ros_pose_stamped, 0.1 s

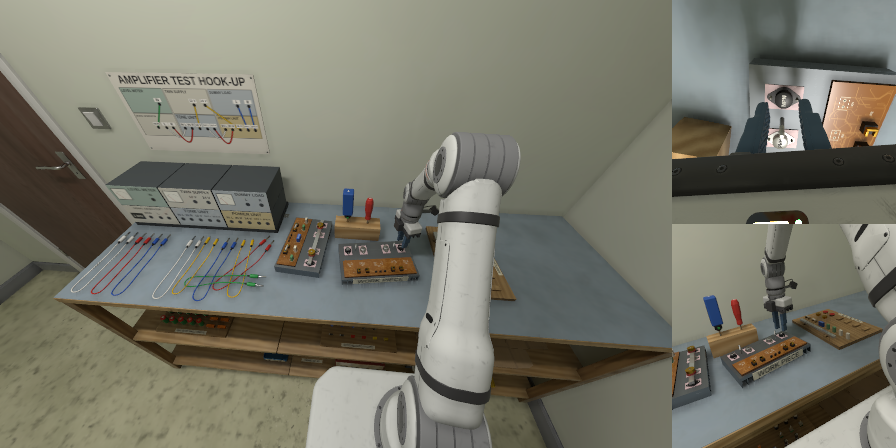R 612 -49 76, 0 0 -100, -95 -31 0, 29. Base. Camera 6 157 717, 73 6 -68, 9 -100 0
pose: {position: {x: 0.6119, y: -0.0488, z: 0.0760}, orientation: {x: 0.809, y: -0.588, z: 0.000, w: 0.001}}
gripper: {position: 0.0287}
base: {forward: 0.0000, left: 0.0000, turn_left: 0.000}

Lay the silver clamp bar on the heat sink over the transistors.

pose: {position: {x: 0.6105, y: -0.0650, z: 0.1008}, orientation: {x: 0.843, y: -0.537, z: 0.000, w: 0.001}}
